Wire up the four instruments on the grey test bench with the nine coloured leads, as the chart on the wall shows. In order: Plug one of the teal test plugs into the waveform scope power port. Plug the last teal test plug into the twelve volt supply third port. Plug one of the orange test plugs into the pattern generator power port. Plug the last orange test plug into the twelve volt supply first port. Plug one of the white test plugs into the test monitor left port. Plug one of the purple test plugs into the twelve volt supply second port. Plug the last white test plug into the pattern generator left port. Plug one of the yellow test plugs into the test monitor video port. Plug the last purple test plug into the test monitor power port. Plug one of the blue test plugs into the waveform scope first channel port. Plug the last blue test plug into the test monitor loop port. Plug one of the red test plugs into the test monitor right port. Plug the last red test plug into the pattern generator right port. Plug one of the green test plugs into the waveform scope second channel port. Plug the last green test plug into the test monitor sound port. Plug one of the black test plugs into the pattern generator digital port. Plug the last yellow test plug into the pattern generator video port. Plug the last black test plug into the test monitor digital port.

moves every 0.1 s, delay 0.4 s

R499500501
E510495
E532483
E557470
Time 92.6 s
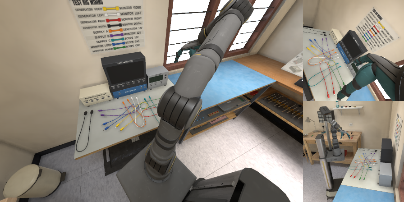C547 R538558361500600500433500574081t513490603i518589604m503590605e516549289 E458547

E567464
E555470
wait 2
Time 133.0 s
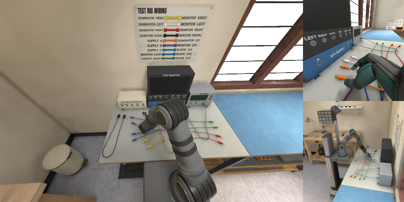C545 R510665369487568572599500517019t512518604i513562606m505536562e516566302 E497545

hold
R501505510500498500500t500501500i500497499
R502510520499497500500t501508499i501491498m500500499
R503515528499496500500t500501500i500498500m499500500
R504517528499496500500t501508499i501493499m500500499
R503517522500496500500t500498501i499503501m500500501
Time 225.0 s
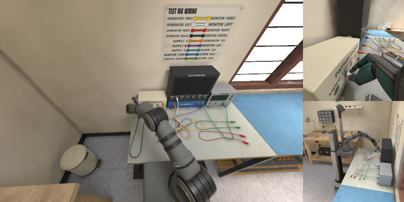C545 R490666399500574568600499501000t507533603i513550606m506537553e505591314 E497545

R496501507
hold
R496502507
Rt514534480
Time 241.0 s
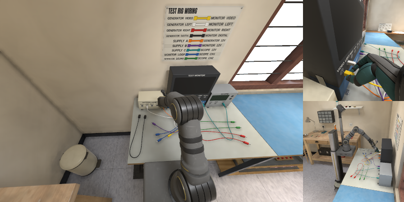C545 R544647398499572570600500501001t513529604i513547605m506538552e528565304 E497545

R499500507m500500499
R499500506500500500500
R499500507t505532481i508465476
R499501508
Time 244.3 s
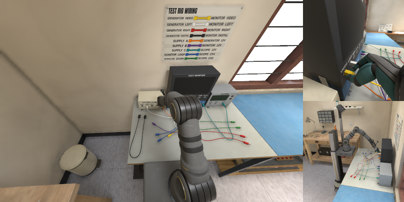C545 R543647400499571570600499502003t514529603i513552606m506538552e528566305 E497545

R487474477500491500500t499491501m499499506
R472480480501482500500t499495501i500504500m499500505
R462493487501473500500i500499501m500500505
R459505494501469500500m500500504
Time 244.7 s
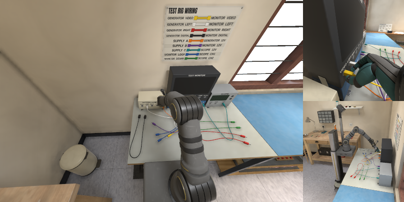C545 R543643397499571570600499502013t514522604i513559605m506537555e529563302 E497545

R464516497501467501500
R470524496501466501500
R478531487500466501500
R484533475500467501500
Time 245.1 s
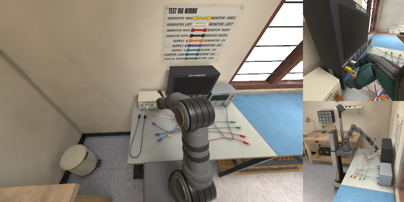C545 R531639392481570568596499529020t513517605i513562606m505536561e529557294 E497545

R489530460500470502500
R492525449500474503500
R494520446500478503500
R496517449500482502500
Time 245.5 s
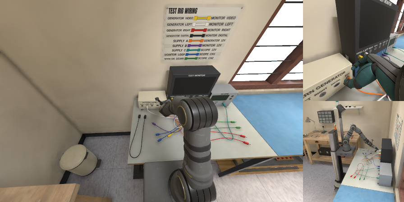C545 R522649388456570556577498563019t513517605i513562606m505536562e533558295 E497545

R495518460500487502500
R493519472500491501500
R492520487
R492518497
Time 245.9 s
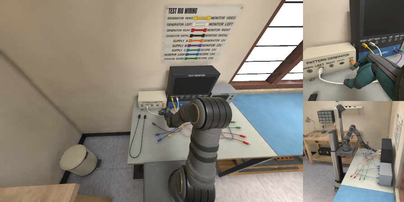C545 R519656370441569542557499582019t513517605i513562606m505536562e541557294 E497545

R495513502500499500500
R497506502
hold
hold
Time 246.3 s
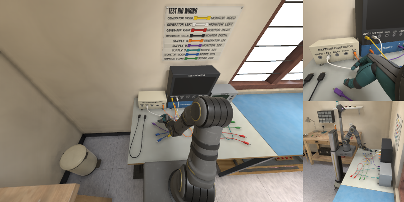C545 R516663363437568537551500586019t513517605i513562606m505536562e542559298 E497545

hold
R493505498t500503499i500496499
R486510496500501500500t500507499i501492499m500501499
R481515494t500502500i500497500m500501500e494512515
R481517494500501500500t500506499i500494499m500500499
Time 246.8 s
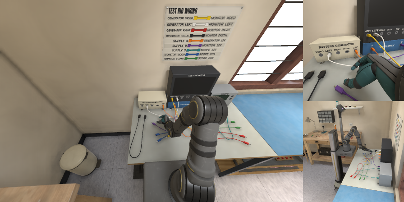C545 R515665363437568537550500587019t513517605i513562606m505536562e542561300 E497545

R485518495t499498500i499503500m500500501
R490517496
R495516498
R499515500
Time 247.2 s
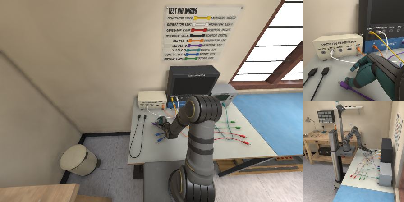C545 R510669362437568537551500586012t513522604i513556605m505537562e540564304 E497545

R500512500
R500508500
R500504500
hold
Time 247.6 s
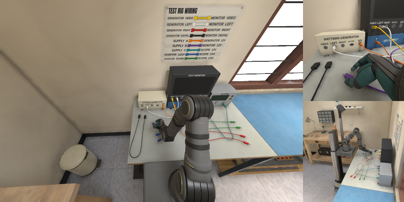C545 R507675361437568538551500586015t513520604i513559605m505537562e539569309 E497545

hold
hold
Rt500504500i500496500
hold
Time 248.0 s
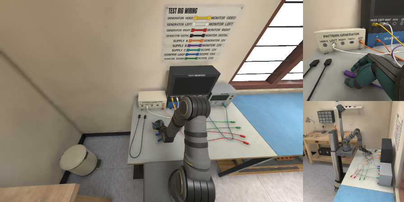C545 R507677361437568537551500586016t513520604i513559605m505537562e539571311 E497545

Ri500496500
Rt500503500i500496500
Rt500503500i500496500
Ri500496500
Rt500503500i501495500
Rt500503500i501495500
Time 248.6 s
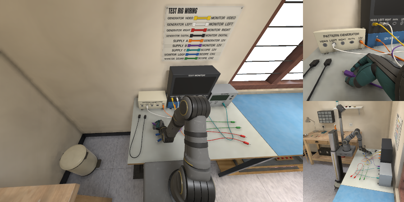C545 R507677361437568537551500586009t513524604i513555605m505537562e539571311 E497545

Rt500503500i501495500
Rt500499500i500499499
Rt501506498i501493497m500500499
Rt501514495i502487494m500500497
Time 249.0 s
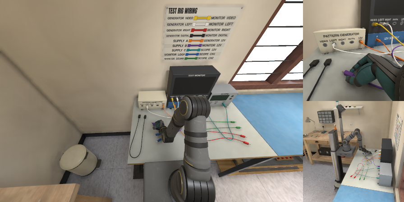C545 R507677361437568537551500586004t513526604i513550605m505537562e539571311 E497545

Rt502519493i503484493
Rt502517494m500500497
Rm500500497
Ri499484493
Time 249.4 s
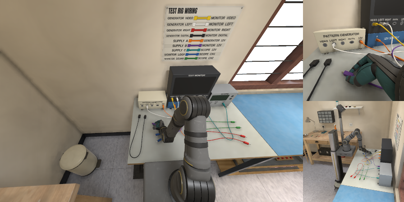C545 R507677361437568537551500586002t513527604i514547605m505537561e539571311 E497545

R501491501t504515495i498484493m500500497
R502475502500501500500i496484493
R507460510500504500500t504514495i492488495m500500498
R516453522500508500500t505514495i495485493m500500498
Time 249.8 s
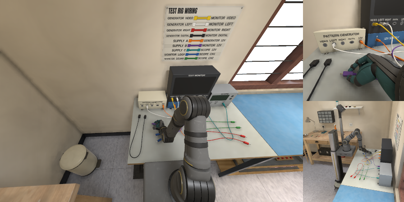C545 R507677361437568537551500586000t511530603i521546605m505537558e539571311 E497545

R526452534500512500500
R532454541499515500500
R537457541499517500500t505516494i503481492m500501498
R543459537500519500500
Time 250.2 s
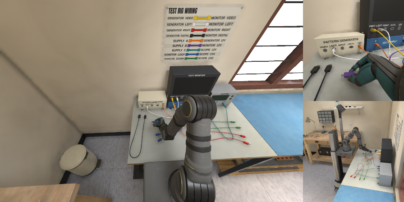C545 R509666364439569540554500584000t509530603i514548605m505537555e539562302 E497545

R550464529500521499500
R557469519500522499500
R563477511499523499500
R567485506499524500500t507516494i499483492
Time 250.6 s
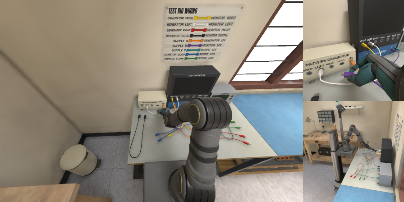C545 R521651378448569550570500572000t509530603i517547605m505538553e539556292 E497545

R569493503499524500500
R569498503500523499500
R570502502499522499500
R570503503499522499500
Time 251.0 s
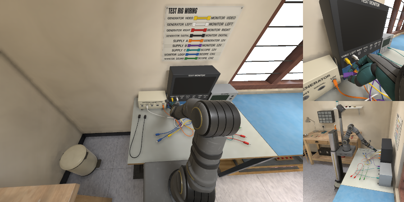C545 R543642384464570562586500551000t508530603i517546605m505538552e539553287 E497545

R569504504499522499500
R566504506500521499500
R555505512500517499500
R538507520500512500500
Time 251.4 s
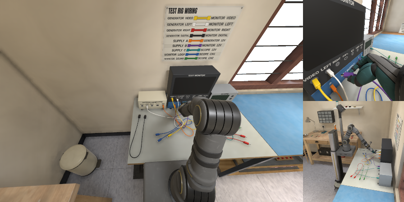C545 R567642385481570569597500526001t510529604i514547605m505538552e541555290 E497545

R521508525500507500500
R508508526
R502506520
R500503512
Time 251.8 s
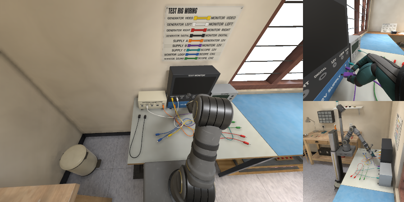C545 R588644388497571571600500505001t510529604i514547605m505538552e543560298 E497545

hold
hold
hold
hold
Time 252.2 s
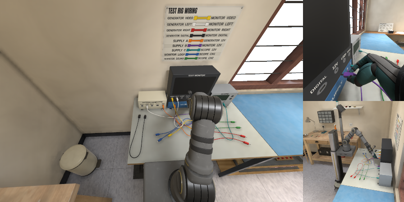C545 R590646395499571571600500502001t510529604i514547605m505538552e543564304 E497545

R501499500500504500500
R502499501500507500500
R502498503500510500500
R501499504500510500500
R501499503500507500500
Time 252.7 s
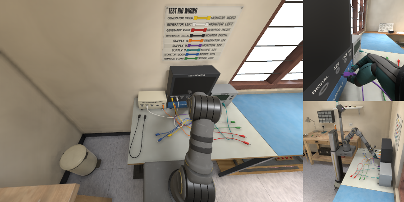C545 R590646396499571571600500501001t510529604i514547605m505538552e543564304 E497545

hold
hold
R500500500500501500500
hold
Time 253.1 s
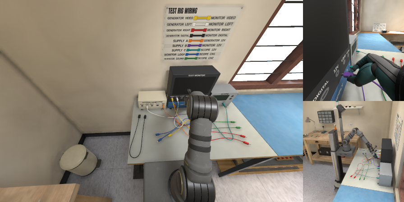C545 R591646397507570571599500490001t510529604i514547605m505538552e542566306 E497545

hold
Rt506518493i502484492
R501500501
R501500503500501500500
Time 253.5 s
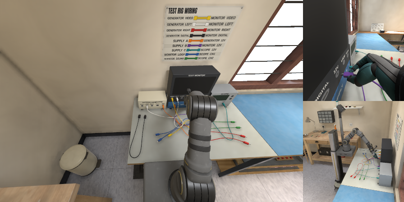C545 R591646397508570571599500489001t510529604i514547605m505538552e542566306 E497545

R500500505500503500500
R500500506t506517494i498483492
R499500506
R500500507
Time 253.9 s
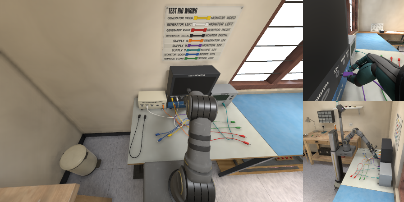C545 R591646397508570570599500488000t511530603i518546605m505538552e542566307 E497545

R499500508
R499501507
Rt508517494
hold
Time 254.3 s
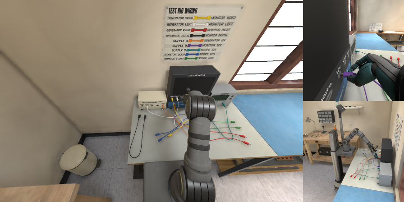C545 R591646399510570570599500486000t511530603i517547605m505538552e542568308 E497545

R499500503
hold
R499500503501499500500
R500500503501493500500
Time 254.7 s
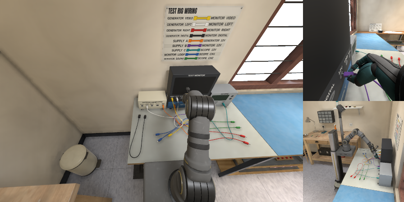C545 R591646401510570570599500485000t510530603i517547605m505538552e542569309 E497545

R500500504500487500500
R500500504500483500500
R499501504500482500500
R499501504500484500500
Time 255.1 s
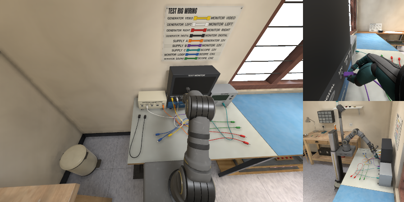C545 R591646401509570571599500487000t510530603i517547605m505538552e542568309 E497545

R498502503500487501500
R497502503500491501500
Rt508518493
hold
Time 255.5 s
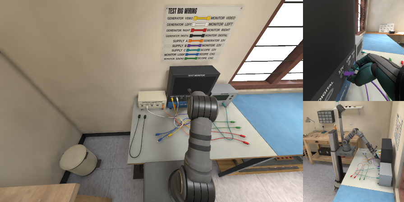C545 R591645401496570571600499507001t511529604i517547605m505538552e544567307 E497545

hold
hold
hold
R496501504t504521491i501480490
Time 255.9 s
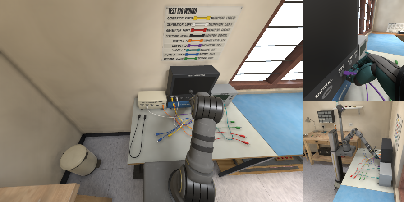C545 R591646401490570571599500514001t514529604i517547605m505538552e546566306 E497545

R494501503t504524489i501477488
R493501503
R494501503i504478489
R496501504
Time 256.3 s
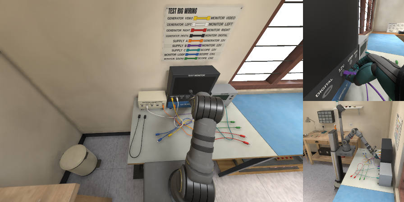C545 R590646401490570571599500514001t514529604i516547605m505538552e546566306 E497545

R496501505
R497501506
R497501507t501523490
hold
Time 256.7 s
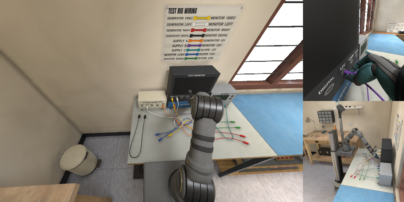C545 R589646401490570571599500514001t516529604i513548605m505538552e546566306 E497545

hold
R496501506
Rt501523489i505477488
hold
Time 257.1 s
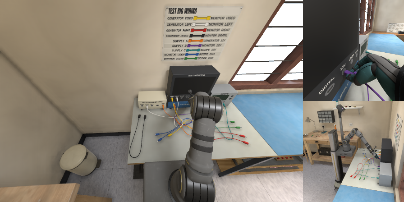C545 R589646401490570571599500514001t515529604i513548605m505538552e546566307 E497545

R497501505t500518493i503482492
R498501502500500500500t500506498i501493498
R499500499t501499500i499500500
R499500498t501498500i498500500
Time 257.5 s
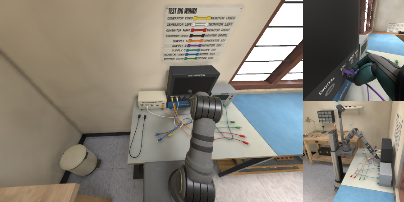C545 R589646401490570571599500514001t514530604i513548605m505538552e545566306 E497545

Rt501498500i499501499
Rt501498500i500501499
Rt500495500i499505499m500500501
Rt499493501i499509500m500500502
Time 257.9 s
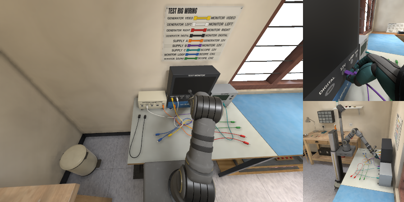C545 R589646400491570571599500513004t514528604i513550606m505538552e546566305 E497545

Ri500507500m500499506
R500500500501503500500t499497500i500503500m500497505
R500501500501507500500t499499500m500499506
R500501499502509500500m500500505
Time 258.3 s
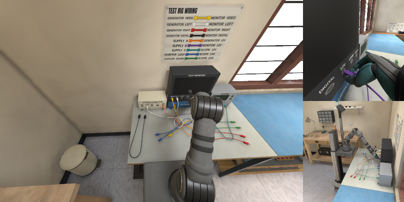C545 R589646400490570571599500514011t514523604i513555605m505538553e546566305 E497545

R499501499502509500500m500501503
R500501499501507500500
Rm500500501
hold
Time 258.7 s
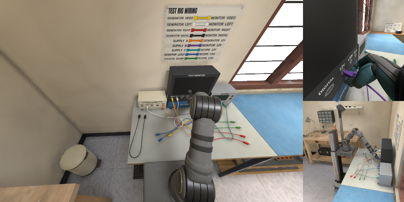C545 R589646400495569572600500508014t513520604i513559605m505536560e544566306 E497545

hold
hold
Rt500505500i500496500
hold
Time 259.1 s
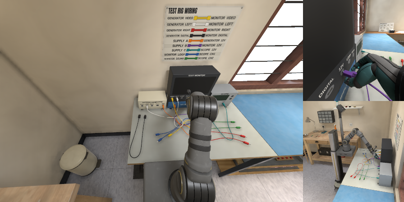C545 R590646400499568573600500501015t513520605i513559605m505536562e543567307 E497545

Rt500505500i500496500
Rt500504500i500496500
Rt500504500i500496500
Rt499505500i500496500
Rt500505500i501496500
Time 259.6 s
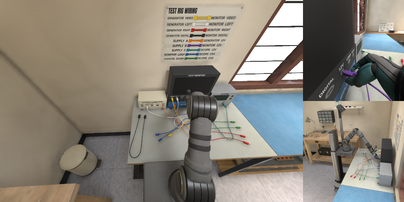C545 R590646400499568573600500501008t513525605i513555605m505536562e543567307 E497545

Rt500505500i501496500
Rt501507498i501493498
Rt502521491i503480491m500500498
Rt505533481i507469481m500500497
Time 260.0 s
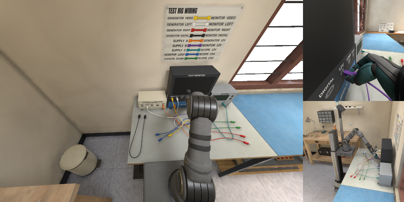C545 R590646400499568573600500501002t513529605i513551605m505536562e543567307 E497545

Rt505535478i505466477
Rt506535479i503465477m500500497
Rm500500497
Ri507466478
